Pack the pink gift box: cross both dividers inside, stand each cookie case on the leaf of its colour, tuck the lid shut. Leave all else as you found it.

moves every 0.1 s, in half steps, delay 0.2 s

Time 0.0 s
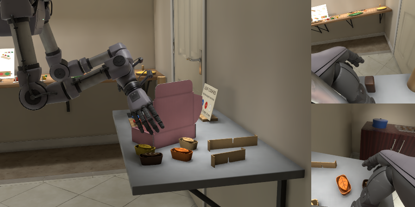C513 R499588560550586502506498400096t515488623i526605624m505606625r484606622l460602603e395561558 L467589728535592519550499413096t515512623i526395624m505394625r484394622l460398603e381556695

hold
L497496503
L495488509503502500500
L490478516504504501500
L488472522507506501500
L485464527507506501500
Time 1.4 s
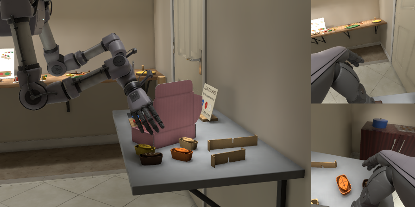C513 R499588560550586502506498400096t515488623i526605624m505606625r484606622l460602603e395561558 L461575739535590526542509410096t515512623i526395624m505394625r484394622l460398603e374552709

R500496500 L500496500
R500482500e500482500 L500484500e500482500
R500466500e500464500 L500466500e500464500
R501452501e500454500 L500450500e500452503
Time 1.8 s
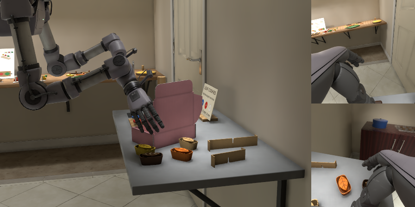C513 R499587560550586502506498400096t515488623i526605624m505606625r484606622l460602603e395560558 L461573738535590526542509410096t515512623i526395624m505394625r484394622l460398603e374551709

R500448500e501456501 L500446500e502454504
R500450500e501458499 L500452500e503456503
R500454500e500456500 L500456500e501456501
R500460500e500458500 L500460500e500458500
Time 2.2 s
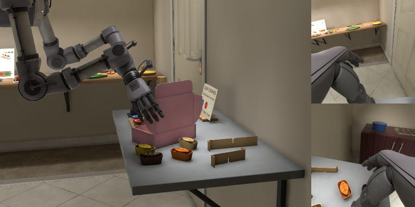C513 R499576560550586502506499400096t515488623i526605624m505606625r484606622l460602603e395550558 L461563738535590526542509410096t515512623i526395624m505394625r484394622l460398603e375541709

R500460500e500458500 L500460500e500458500
R500466500e497458500 L500464500e499458499
R500480500e497466500 L500480500e497468494
L500494500
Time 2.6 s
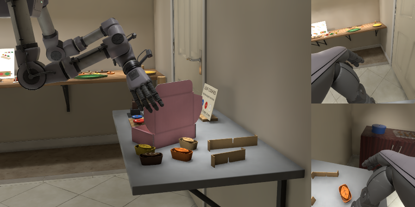C513 R499568560550586502506498400096t515488623i526605624m505606625r484606622l460602603e395541558 L461554738535590526542509410096t515512623i526395624m505394625r484394622l460398603e374532709

hold
hold
hold
hold
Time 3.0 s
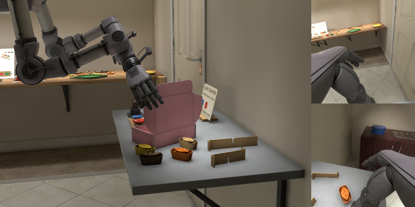C513 R499567560550586502506498400096t515488623i526605624m505606625r484606622l460602603e395539558 L461554739535590526542509410096t515512623i526395624m505394625r484394622l460398603e374530708

hold
L497498506503498497500
L493498516508496494500
L489498526514494491500
L487496534521490487500
L484490543528490482500
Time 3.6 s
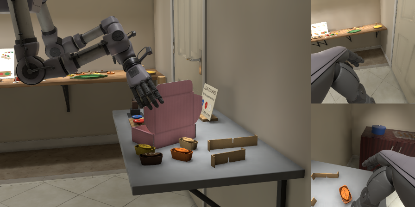C513 R499567560550586502506498400096t515488623i526605624m505606625r484606622l460602603e395539558 L461553741537588530544512411096t515512623i526395624m505394625r484394622l460398603e372530709

L478484549533490477500
L474478553539492474500
L473470554543496469500
L473462549546500469500
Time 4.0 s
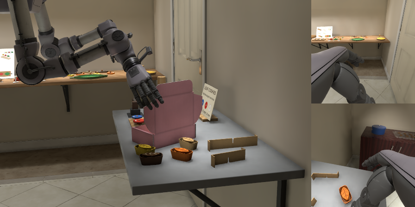C513 R499567560550586502506498400096t515488623i526605624m505606625r484606622l460602603e395539558 L457550751546574550552523418096t515512623i526395624m505394625r484394622l460398603e365530709

L471452542550508465500
L474446530553516465500
L479440516554526466500
L489436500553534470500
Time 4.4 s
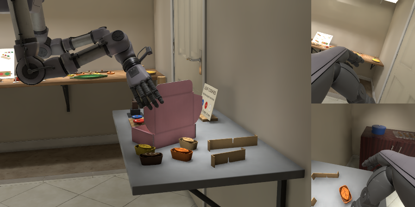C513 R499567560550586502506499400096t515488623i526605624m505606625r484606622l460602603e395539558 L452540761562540567557536426096t515512623i526395624m505394625r484394622l460398603e353528711

L498436482552544478500
L506444464549552486500
L510458446547558495500
L512476429542564502500
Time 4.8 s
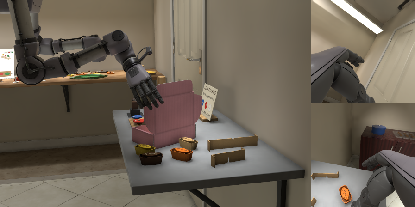C513 R499567560550586502506499400096t515488623i526605624m505606625r484606622l460602603e395539558 L451526760583503555545554429096t515512623i526395624m505394625r484394622l460398603e341524712

L511496416538568512500
L505518408533570523500
L498542404528568535500
L486562404522564543500
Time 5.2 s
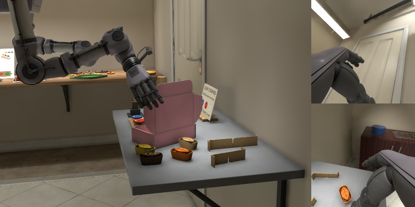C513 R499567560550586502506498400096t515488623i526605624m505606625r484606622l460602603e395539558 L454522742599497511509575435096t515512623i526395624m505394625r484394622l460398603e331518714

L474582409520558555500
L460596420517550560500
L446604435516542565500
L435604452516532565500
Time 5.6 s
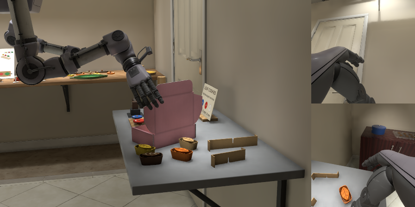C513 R499567560550586502506498400096t515488623i526605624m505606625r484606622l460602603e395539558 L450537721590532470457578454096t515512623i526395624m505394625r484394622l460398603e322511715

L426602468518524565500
L422596483520514563500
L419586498521506559500
L417576506522502555500
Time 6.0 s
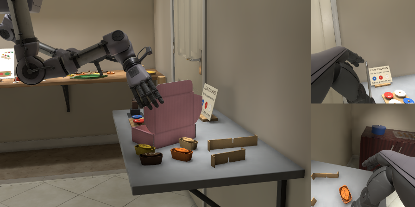C513 R499567560550586502506498400096t515488623i526605624m505606625r484606622l460602603e395539558 L435560712558571461419552475096t515512623i526395624m505394625r484394622l460398603e315503717

L418564516527498547500
L426550523526494539500
L433538527526492533500
L438528527523492528500
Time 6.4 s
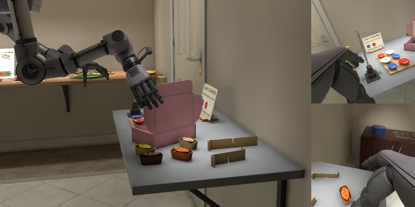C513 R499567560550586502506498400096t515488623i526605624m505606625r484606622l460602603e395539558 L417576714527593475404522481096t515512623i526395624m505394625r484394622l460398603e311496719

L448520525522492521500
L458514524520494517500
L467508521519494512500
L472504518516494510500
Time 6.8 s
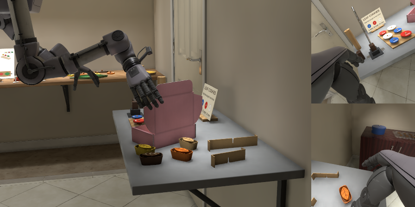C513 R499567560550586502506499400096t515488623i526605624m505606625r484606622l460602603e395539558 L404582720510599493403508477096t515512623i526395624m505394625r484394622l460398603e309491721

L479502513513496507500
L486500509507498504500
hold
hold
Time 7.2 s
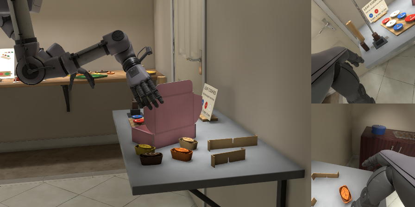C513 R499567560550586502506498400096t515488623i526605624m505606625r484606622l460602603e395539558 L399583724504600503403504475096t515512623i526395624m505394625r484394622l460398603e308489721

hold
hold
L500500500 B501497500
B503491500
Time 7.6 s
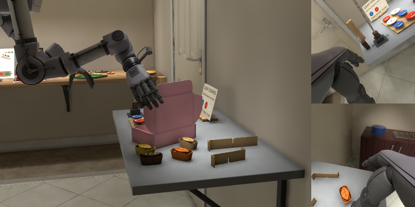C513 R499567560550586502506498400096t515488623i526605624m505606625r484606622l460602603e395539558 L398583724503600504403504474096t515512623i526395624m505394625r484394622l460398603e308488722

B506482500
B510474500
B513466500
B515459500
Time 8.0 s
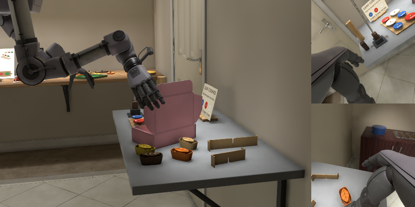C513 R501567556550586502506498400096t515488623i526605624m505606625r484606622l460602603e398539553 L400583720503600504403504474096t515512623i526395624m505394625r484394622l460398603e311488716

B517453500
B519447500
B521442500
B523438500
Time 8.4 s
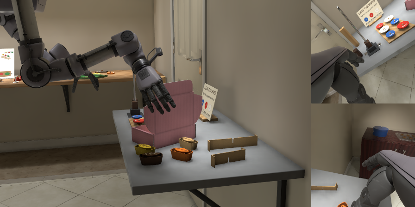C513 R511567539550586502506498400096t515488623i526605624m505606625r484606622l460602603e409539535 L410583704503600504403504474096t515512623i526395624m505394625r484394622l460398603e322488698

B524435500
B524433500
B525431500
B525432500
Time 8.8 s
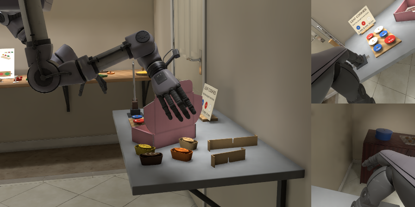C513 R525567515550586502506499400096t515488623i526605624m505606625r484606622l460602603e423539510 L424583680503600504403504474096t515512623i526395624m505394625r484394622l460398603e336488673

B525432500
B525432500
B523436500
B522439501
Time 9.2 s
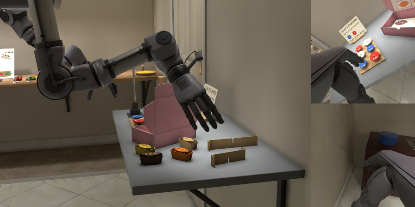C513 R541567488550586502506498400096t515488623i526605624m505606625r484606622l460602603e438539484 L440583653503600504403504474096t515512623i526395624m505394625r484394622l460398603e351488647

B520445501
B519449500
B516455499
B513463500
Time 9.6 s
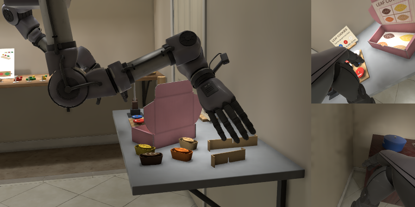C513 R554567466550586502506498400096t515488623i526605624m505606625r484606622l460602603e451539462 L453583630503600504403504474096t515512623i526395624m505394625r484394622l460398603e364488625

B511470500
B508478500
B505486500
B502494500
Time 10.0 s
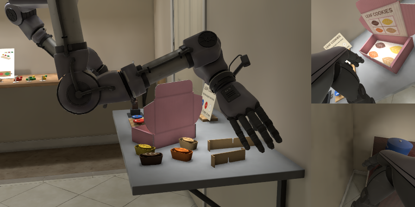C513 R562567452550586502506498400096t515488623i526605624m505606625r484606622l460602603e459539449 L461583616503600504403504474096t515512623i526395624m505394625r484394622l460398603e371488613

hold
hold
hold
hold
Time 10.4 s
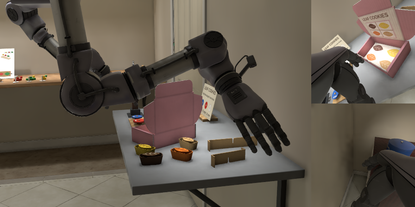C513 R563567450550586502506499400096t515488623i526605624m505606625r484606622l460602603e459539448 L462583614503600504403504474096t515512623i526395624m505394625r484394622l460398603e372488611

hold
Lr500501500
Lr502518501l501505503
Lr504548490l507532506
Lr505563461l512559488
Lr503545449l511556462
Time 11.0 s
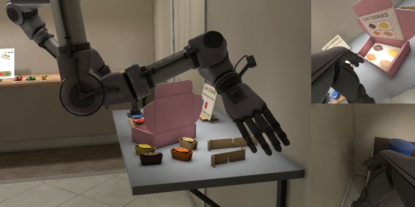C513 R563567449550586502506498400096t515488623i526605624m505606625r484606622l460602603e459539448 L462583614503600504403504474096t515512623i526395624m505394625r486414622l462407607e372488611

Lr501519460l506532451
Lr500502479l501507467
Lr500500492
L503500500t500499500i500501500m500501500r500500495l500500497
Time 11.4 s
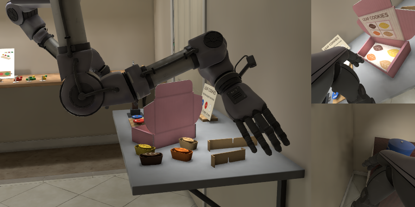C513 R563567449550586502506498400096t515488623i526605624m505606625r484606622l460602603e459539448 L462583614503600504403504474096t515512623i526395624m505394625r489460571l473463563e372488611

L521502504501500499500t500496501i500504501m500505500l500500499
L547506509503500497500t500492501i499508501m500508500
L577512512507500496500t500490501i499510501m500510500
L595516516508500494500t500493500i499511500m500511500
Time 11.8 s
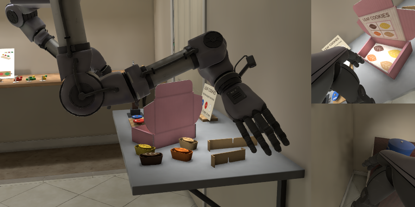C513 R563567450550586502506498400096t515488623i526605624m505606625r484606622l460602603e459539448 L467584615504600505404505474095t515508624i525399625m505398625r489460566l473463560e373494607

L607522519501500499500t500495500i500504500m500505500
L604528522492500506500t500495500i500503500m500505500
L578532517489500509500t500492501i500502500m500503500l500500499
L550532509493500507500t500498500i500500499m500501500l500500499
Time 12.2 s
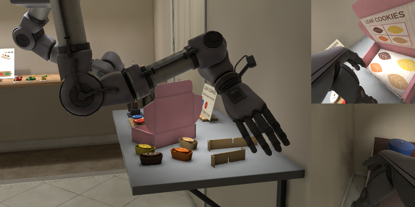C513 R563567449550586502506498400096t515488623i526605624m505606625r484606622l460602603e459539448 L488589619505600504404506474077t515500624i525408626m505407625r489460566l473463560e386516598

L523524502496500504500t500498500i500499500m500501500
Lt500501500i500501500l500500501
Li500501500l500500501
hold
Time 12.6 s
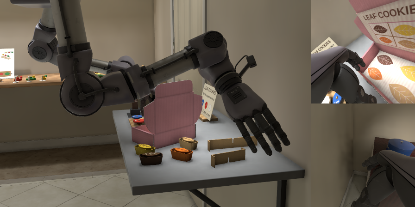C513 R563567449550586502506498400096t515488623i526605624m505606625r484606622l460602603e459539448 L495593620501600500403501474072t515496624i525408625m505409625r489460566l473463559e395522595

L500502500
L500520500
L499540501
L500550500501500499500
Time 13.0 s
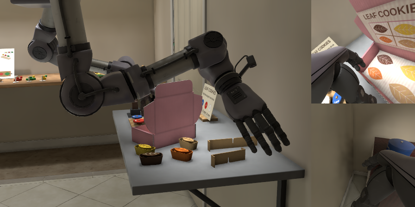C513 R563567450550586502506498400096t515488623i526605624m505606625r484606622l460602603e459539448 L494595620501600500403501474072t515497625i524410625m505410625r489460566l473463560e395523595

L499544501
L494532500500494500500
L489524497500488500500
L481514493500480500500
